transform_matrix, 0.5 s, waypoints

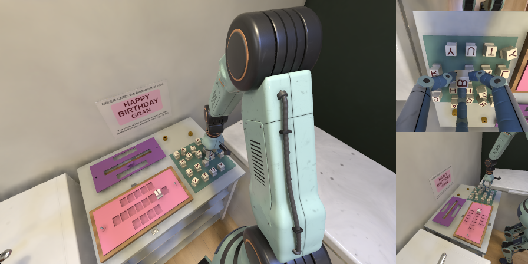R 371 -141 910, 1 0 -100, 49 87 0, 23, tips 0 -19 146, 18 11 146, -15 9 145. Base. Camera 36 164 1544, 56 -39 -73, -57 -82 0
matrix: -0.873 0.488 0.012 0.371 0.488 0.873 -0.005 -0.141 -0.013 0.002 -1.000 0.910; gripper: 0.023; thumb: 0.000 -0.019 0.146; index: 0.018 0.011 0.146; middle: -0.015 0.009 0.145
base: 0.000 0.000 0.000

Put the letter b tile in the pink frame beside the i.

matrix: -0.237 0.971 0.011 0.371 0.971 0.238 -0.001 -0.012 -0.003 0.011 -1.000 0.919; gripper: 0.008; thumb: 0.000 -0.012 0.142; index: 0.009 0.003 0.141; middle: -0.009 0.005 0.142
